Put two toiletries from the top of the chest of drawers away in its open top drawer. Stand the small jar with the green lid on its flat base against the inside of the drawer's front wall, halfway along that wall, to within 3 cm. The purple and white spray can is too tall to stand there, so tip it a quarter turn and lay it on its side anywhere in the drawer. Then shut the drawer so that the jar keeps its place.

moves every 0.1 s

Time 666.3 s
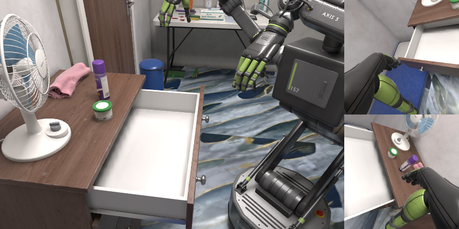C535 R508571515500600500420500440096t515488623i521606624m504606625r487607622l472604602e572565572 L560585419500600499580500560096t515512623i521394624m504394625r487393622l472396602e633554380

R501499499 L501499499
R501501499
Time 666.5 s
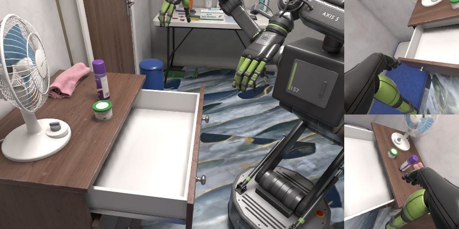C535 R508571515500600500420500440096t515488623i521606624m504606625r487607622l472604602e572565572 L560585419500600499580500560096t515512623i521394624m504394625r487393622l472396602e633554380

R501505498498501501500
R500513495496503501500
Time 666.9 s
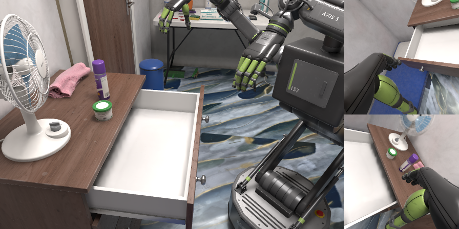C535 R507578513498600494417495444096t515488623i521605624m504606625r487607622l472604602e571572576 L560585419500600499580500560096t515512623i521394624m504394625r487393622l472396602e633554380

R499537490491508503500
R499538488491508503500m500499500l500499501e471573501
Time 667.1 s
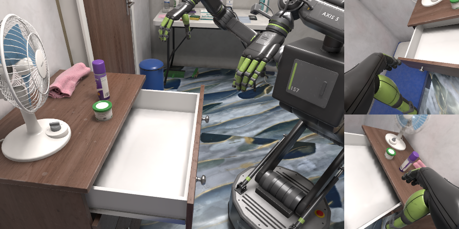C535 R507588510495599485413488451096t515489623i521604624m504606625r487606622l472604602e568584578 L560585419500600499580500560096t515512623i521394624m504394625r487393622l472396602e633554380

R500529488493506502500e459579482
R499522488495504502500
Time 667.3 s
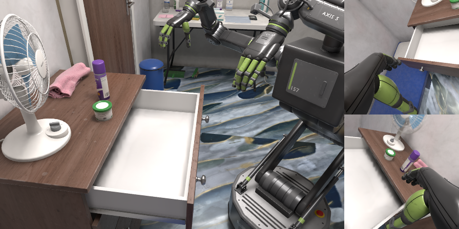C535 R507594507492598480412484455096t515489623i521605624m504605625r487606622l472603603e559601575 L560585419500600499580500560096t515512623i521394624m504394625r487393622l472396602e633554380

R499520491495504501500
R500520492495505501500
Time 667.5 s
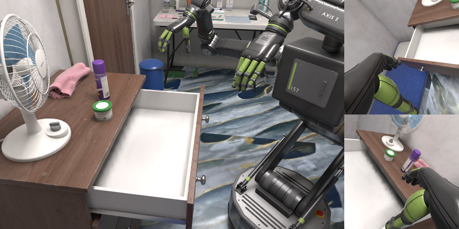C535 R506598505491597476411481459096t515489623i521605624m504605625r487606622l472603603e553613569 L560585419500600499580500560096t515512623i521394624m504394625r487393622l472396602e633553380

R498522489495506501500t500501501i500499501m500499500r500499500
R493526481494506502500
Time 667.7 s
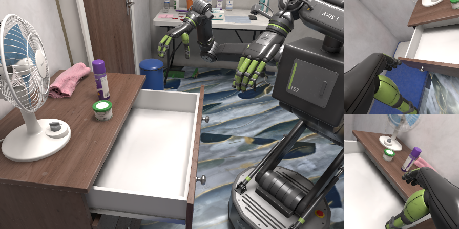C535 R505604502489595472409479465096t515489623i521605625m504605625r487605622l472603603e552621566 L560585419500600499580500560096t515512623i521394624m504394625r487393622l472396602e633554380

R487524473494505502500m500499500r500499500
R481516466495504501500m500499500r500499500l500499500e493508489
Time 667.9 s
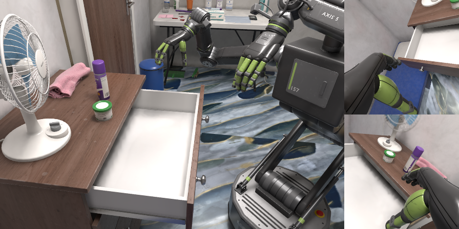C535 R501609495486594469408476469096t515490624i521604625m504604625r488604622l472603603e552627563 L560585419500600499580500560096t515512623i521394624m504394625r487393622l472396602e633553380

R477507462t500501500i500499500m500499500r500499500l500499501e485495484
R474500459499501501500m500499500r500499500e478492474
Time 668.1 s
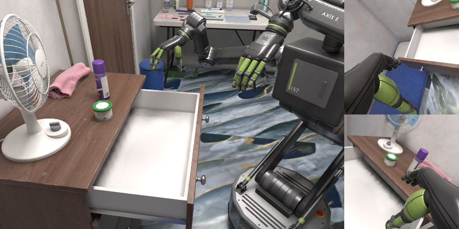C535 R496610487486594468408476470096t515491624i521603625m504603625r488604622l472602603e549626559 L560585419500600499580500560096t515512623i521394624m504394625r487393622l472396602e633554380

R475496461i500499500m500499500r500499500
R480496466
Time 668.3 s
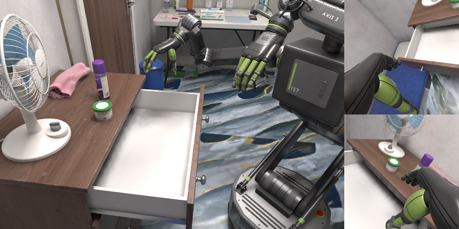C535 R491610478486593467408475470096t515491624i521602625m504603625r488603622l472602604e543625552 L560585419500600499580500560096t515512623i521394624m504394625r487393622l472396602e633554380

R485497475
R491497484
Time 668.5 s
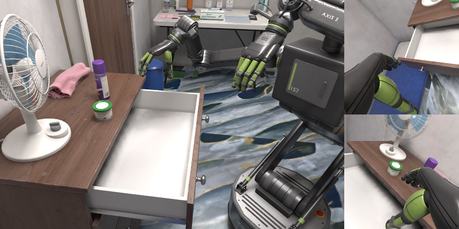C535 R487610473486593467408476470096t515491624i521602625m504603625r488603622l472602604e540625546 L560585419500600499580500560096t515512623i521394624m504394625r487393622l472396602e633554380

R496497492
R499498497
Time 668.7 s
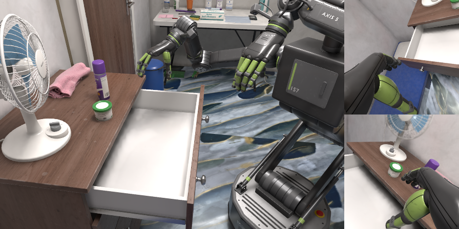C535 R487609472485593467408475470096t515491624i521602625m504603625r488603622l472602604e539624543 L560585419500600499580500560096t515512623i521394624m504394625r487393622l472396602e633554380

hold
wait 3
R503497500
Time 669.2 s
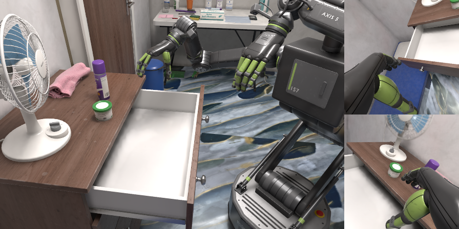C535 R486609472485593467408475470096t515491624i521602625m504603625r488603622l472602604e539624543 L560585419500600499580500560096t515512623i521394624m504394625r487393622l472396602e633554380

hold
hold
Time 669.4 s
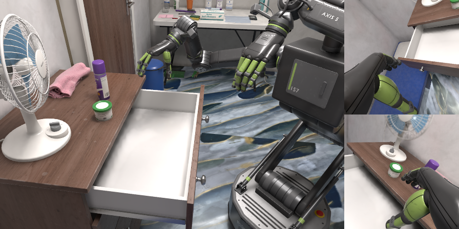C535 R487609472485593467408475470096t515491624i521602625m504603625r488603622l472602604e539624543 L560585419500600499580500560096t515512623i521394624m504394625r487393622l472396602e633554380

hold
hold
R499499498
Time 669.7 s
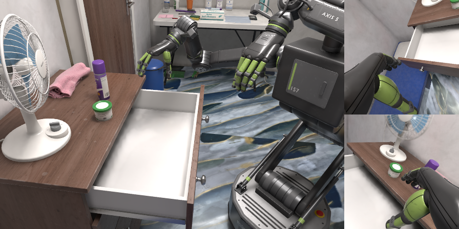C535 R487609472485593467408475470096t515491624i521602625m504603625r488603622l472602604e539624543 L560585419500600499580500560096t515512623i521394624m504394625r487393622l472396602e633554380

R495501494499499499500
R490502489499498497500e496497492
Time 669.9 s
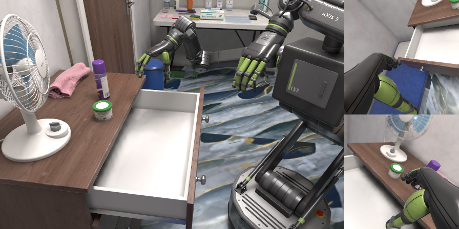C535 R485610470487593466408476470096t515491624i521602625m504603625r488603622l472602604e539625542 L560585419500600499580500560096t515512623i521394624m504394625r487393622l472396602e633554380

R486503485499497496500e495495490
R483504482498497497500e494495487
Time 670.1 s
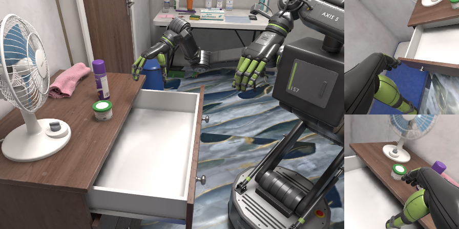C535 R481611466491593465408479468096t515491624i521602625m504603625r488603622l472602604e537623539 L560585419500600499580500560096t515512623i521394624m504394625r487393622l472396602e633554380

R480506479498497497500e493494484
R477506476498497496500e493492482
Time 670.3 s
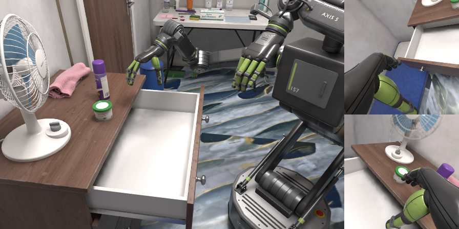C535 R477613461495593464408481465096t515491624i521602625m504603625r488603622l472602604e536622536 L560585419500600499580500560096t515512623i521394624m504394625r487393622l472396602e633554380

R475506475498497497500e492489480
R474507475498497498500e493488480
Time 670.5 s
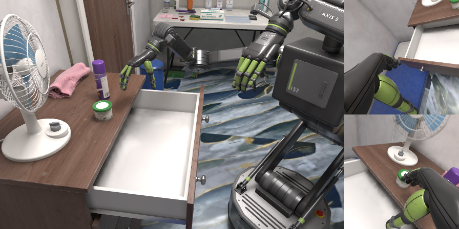C535 R471614456498593463408483463096t515491624i521602625m504603625r488603622l472602604e534619531 L560585419500600499580500560096t515512623i521394624m504394625r487393622l472396602e633554380

R473507475498498498500e493486478
R472505477e493483476
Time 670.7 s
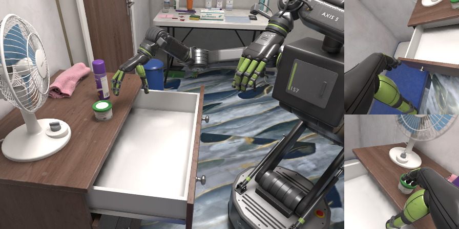C535 R465616450500592462409485462096t515491624i521602625m504603625r488603622l472602604e532616526 L560585419500600499580500560096t515512623i521394624m504394625r487393622l472396602e633554380

R472503480e495482477
R473500485501502502500e497480479
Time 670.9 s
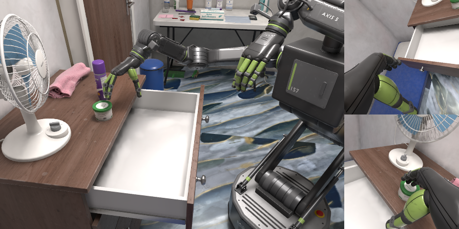C535 R458617446500592462409485462096t515491624i521602625m504603625r488603622l472602604e531612521 L560585419500600499580500560096t515512623i521394624m504394625r487393622l472396602e633554380

R474498490501503503500e497478481
R475495494501503504500e498479482
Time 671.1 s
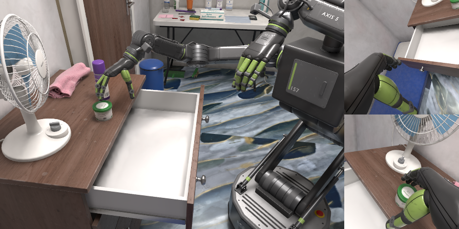C535 R452617444497593463408483464096t515491624i521602625m504603625r488603622l472602604e530607517 L560585419500600499580500560096t515512623i521394624m504394625r487393622l472396602e633553380

R476493498502504505500e500482482 Le498502501
R479490501502504506500e500484483
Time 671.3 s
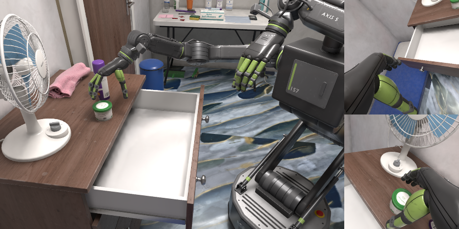C535 R447616444493593465408480466096t515491624i521602625m504603625r488603622l472602604e530603512 L560585419500600499580500560096t515512623i521394624m504394625r487393622l472396602e633554380

R483490503502504505500e502485488
R487491504501503504500e501487490
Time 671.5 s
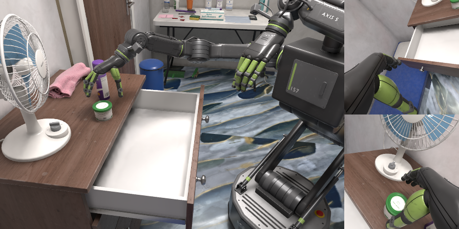C535 R443614445489593466408478469096t515491624i521602625m504603625r488603622l472602604e531599510 L560585419500600499580500560096t515512623i521394624m504394625r487393622l472396602e633554380

R490491505501503504500e500489493
R494494503
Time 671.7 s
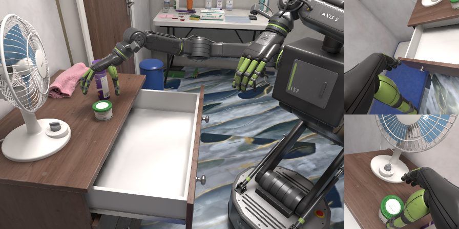C535 R441613445487593467408476470096t515491624i521602625m504603625r488603622l472602604e531597508 L560585419500600499580500560096t515512623i521394624m504394625r487393622l472396602e633554380

R498495501500501502500
hold
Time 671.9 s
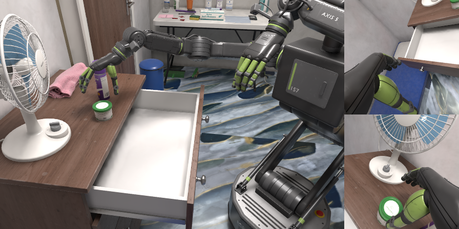C535 R440612446485593467408475470096t515491624i521602625m504603625r488603622l472602604e531596508 L560585419500600499580500560096t515512623i521394624m504394625r487393622l472396602e633554380

hold
hold
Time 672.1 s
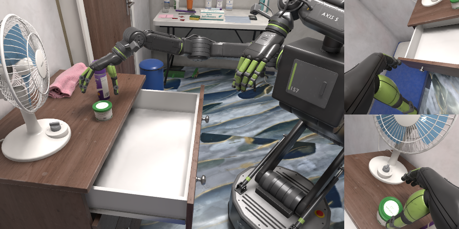C535 R440612446485593467408475470096t515491624i521602625m504603625r488603622l472602604e531596508 L560585419500600499580500560096t515512623i521394624m504394625r487393622l472396602e633554380

R502502500t500501500m500499500r500499500
R502507499i500499500m500498500r500498500l500499501
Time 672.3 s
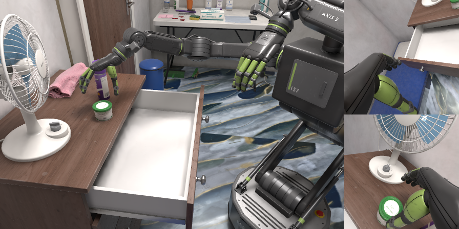C535 R440613446485593467408475470096t515492624i521602625m504602625r488603622l472602604e531596508 L560585419500600499580500560096t515512623i521394624m504394625r487393622l472396602e633554380

R501515499
R501521498t500503501i500498500m500499500r500497500l500498501
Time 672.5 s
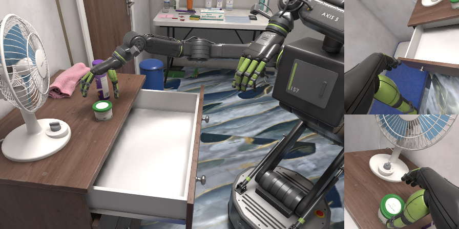C535 R439617445485593467408475471094t515492624i521601625m504601625r488601622l472600605e531599509 L560585419500600499580500560096t515512623i521394624m504394625r487393622l472396602e633554380

R501525498i500498500m500498500r500498500
R501526498t500505500i500495500m500495500r500496500l500497501
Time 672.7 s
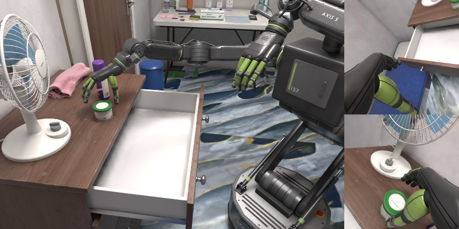C535 R439623445485593467408475470091t515494624i521599625m504600625r488600622l472598605e530602510 L560585419500600499580500560096t515512623i521394624m504394625r487393622l472396602e633554380

R501524499t500506501i500497501m500499500
R502520500t500504500i500496500m500496500r500496500l500498501
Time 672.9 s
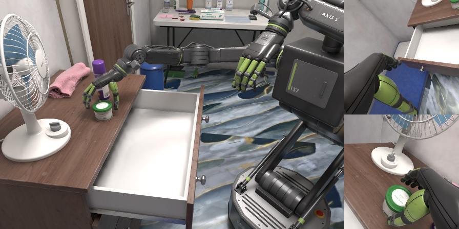C535 R439629445485593467408475470085t515498625i521597626m504598625r488597622l473594607e530605511 L560585419500600499580500560096t515512623i521394624m504394625r487393622l472396602e633554380

R502514500t500504500i500497500m500498500 L502499500
R502508500t500510501i500493500m500496500
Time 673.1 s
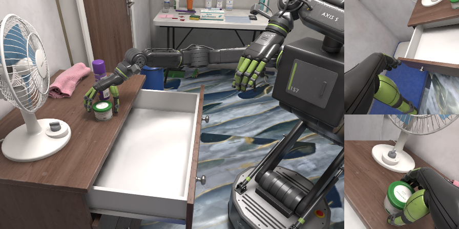C535 R439631445485593467408475471081t515499625i521595625m504597625r488596622l473595607e530607512 L560585419500600499580500560096t515512623i521394624m504394625r487393622l472396602e633554380

Rt500503500i500499500m500498500
Rt500498500i500501500
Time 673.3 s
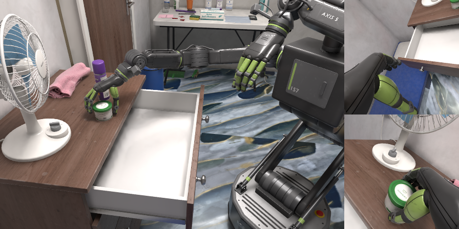C535 R439632445485593467408475471074t515504625i521592626m504595625r488595622l472595607e530608512 L560585419500600499580500560096t515512623i521394624m504394625r487393622l472396602e633554380

hold
Rt500501499i500496500m500495500r500495500l500496502
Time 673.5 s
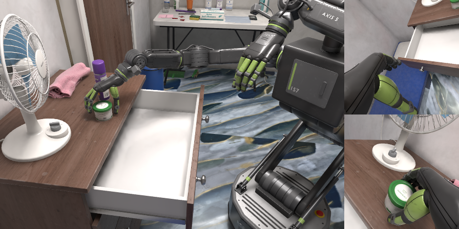C535 R440632445485593467408475471079t515501625i521594625m504595625r488595622l472595607e530608512 L560585419500600499580500560096t515512623i521394624m504394625r487393622l472396602e633554380

Rt500502499
Rt500503500m500495500r500495500
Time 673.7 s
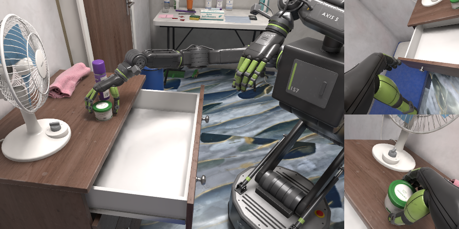C535 R439632445485593467408475471072t515503624i521590625m504591625r488591622l472592608e530608512 L560585419500600499580500560096t515512623i521394624m504394625r487393622l472396602e633554380

Rt500505500i500501500m500495500r500495500l500494501
Rt500505500m500495500r500495500l500493501
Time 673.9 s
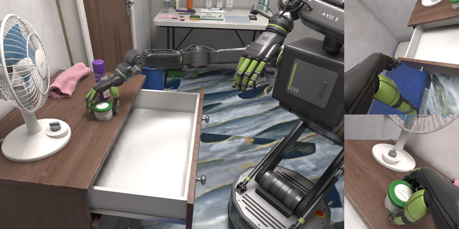C535 R439632445485593467408475470069t515505625i521591625m504588625r488588622l472588609e530608512 L560585419500600499580500560096t515512623i521394624m504394625r487393622l472396602e633554380

Rm500495500r500495500l500494500
Rt500499500m500495500r500495500l500495500
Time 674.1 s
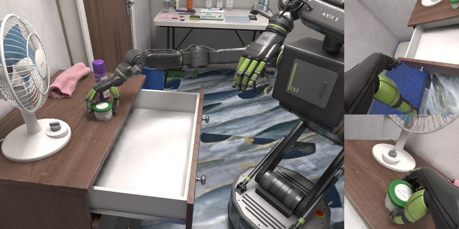C535 R440632445485593467408475470066t515507624i521592625m504585625r488585622l472584609e530608512 L560585419500600499580500560096t515512623i521394624m504394625r487393622l472396602e633554380

Rm500495500r500495500l500495500
Rm500495500r500495500l500494500
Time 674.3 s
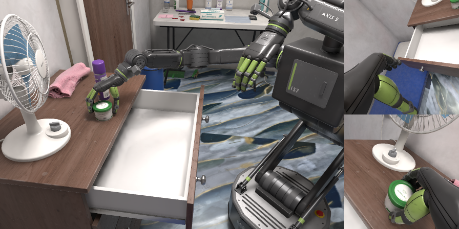C535 R439632445485593467408475470066t515506624i521592625m504582625r488582622l472581609e530608512 L560585419500600499580500560096t515512623i521394624m504394625r487393622l472396602e633554380

Rm500499500r500495500l500495500
Rt500508500i500496500m500499500r500501500l500504500
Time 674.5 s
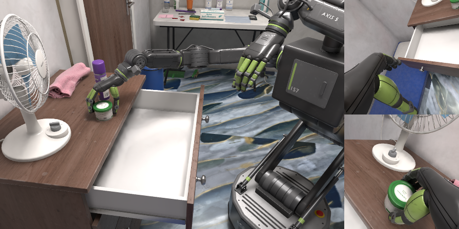C535 R439632445485593467408475470066t515505624i521592625m504581625r488580622l472578609e530608512 L560585419500600499580500560096t515512623i521394624m504394625r487393622l472396602e633554380

Rt500517499i500492500m500498499
Rt501522498i500490500m500495499
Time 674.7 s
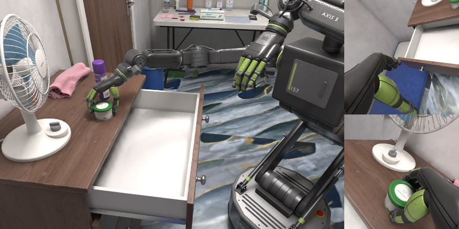C535 R440632445485593467408475470062t515509624i521589625m504582625r488582622l472583609e530608512 L560585419500600499580500560096t515512623i521394624m504394625r487393622l472396602e633554380

Rm500494499
Rt501521497i500489500m500490498r500497500l500497500
Rm500489498
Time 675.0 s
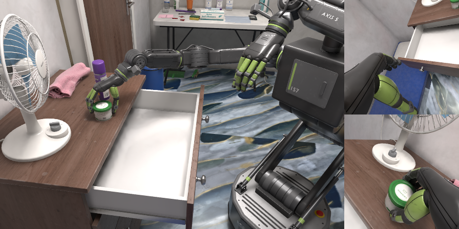C535 R439632445485593467408475470060t515510624i521588625m504582625r488582622l472583609e530608512 L560585419500600499580500560096t515512623i521394624m504394625r487393622l472396602e633554380

hold
Rm500490499
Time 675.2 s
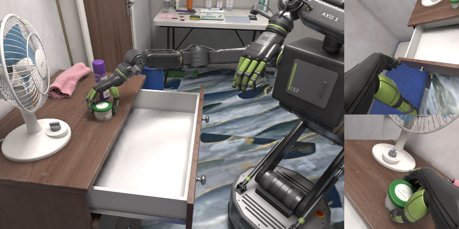C535 R440632445485593467408475470060t515510624i521587625m504582625r488580622l472581609e530608512 L560585419500600499580500560096t515512623i521394624m504394625r487393622l472396602e633554380

hold
R502497499
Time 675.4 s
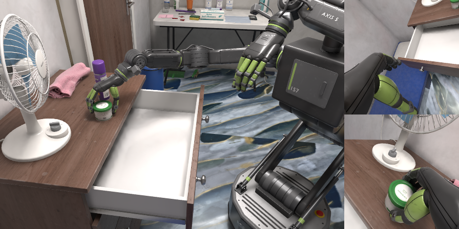C535 R440632445485593467408475470060t515510624i521587625m504581625r488579622l472581609e530608512 L560585419500600499580500560096t515512623i521394624m504394625r487393622l472396602e633554380

R503494499
R505489499500499500500
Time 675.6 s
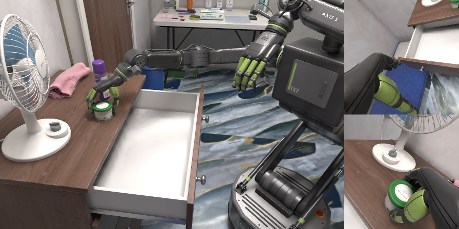C535 R440632445485593467408475470059t515510624i521587625m504581625r488579622l472581609e530608512 L560585419500600499580500560096t515512623i521394624m504394625r487393622l472396602e633554380

R509483500500497500500
R515481499500494500500
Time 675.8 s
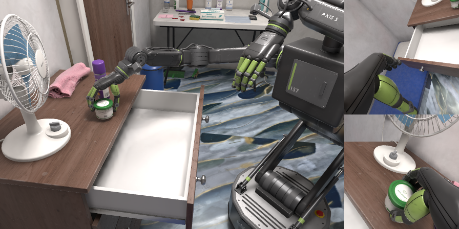C535 R441629444486593467408475469059t515509624i521587625m504581625r488579622l472581609e530607513 L560585419500600499580500560096t515512623i521394624m504394625r487393622l472396602e633554380

R522481499500492500500
R529484498500488500500
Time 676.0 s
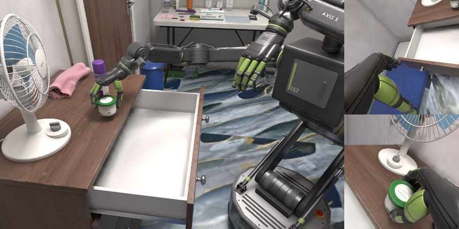C535 R446625444488593466410475463059t515509624i521587625m504581625r488579622l472581609e530606516 L560585419500600499580500560096t515512623i521394624m504394625r487393622l472396602e633554380

R534491498500485500500
R537496498500483500500e503506524
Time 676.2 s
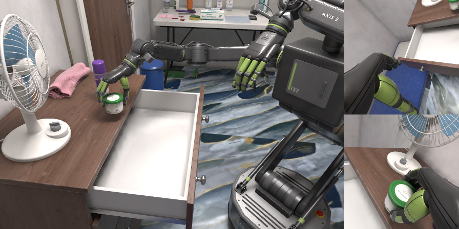C535 R453623444492593465415475453059t515509624i521587625m504581625r488579622l472581609e531608521 L560585419500600499580500560096t515512623i521394624m504394625r487393622l472396602e633554380

R539499498500482500500e503505523
R540502498500482500500
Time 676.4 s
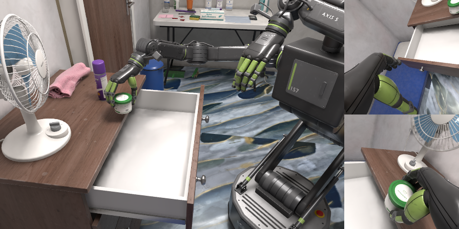C535 R461623444496593464422475443059t515509624i521587625m504581625r488579622l472581609e532609527 L560585419500600500580500560096t515512623i521394624m504394625r487393622l472396602e633554380

R541505497500482499500
R540511497500482499500
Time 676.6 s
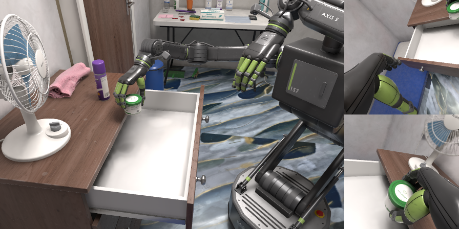C535 R470624443501593464430475433059t515509624i521587625m504581625r488579622l472581609e533611531 L560585419500600500580500560096t515512623i521394624m504394625r487393622l472396602e633554380

R538518497500482500500
R538525497500483500500
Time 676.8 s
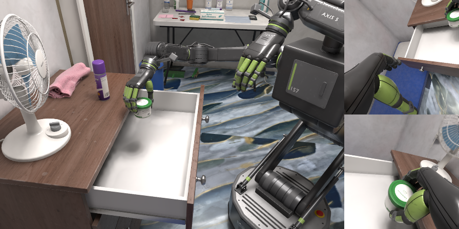C535 R476627443505593464437475426059t515509624i521587625m504581625r488579622l472581609e534614535 L560585419500600500580500560096t515512623i521394624m504394625r487393622l472396602e633554380

R537531497500483499500
R536535498500483499500
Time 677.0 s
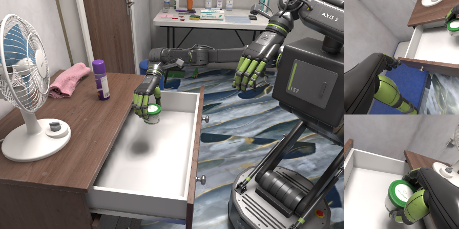C535 R485633442509593465447475419059t515509624i521587625m504581625r488579622l472581609e535617538 L560585419500600500580500560096t515512623i521394624m504394625r487393622l472396602e633554380

R537536497500483500500
R535537497500484500500e506512508
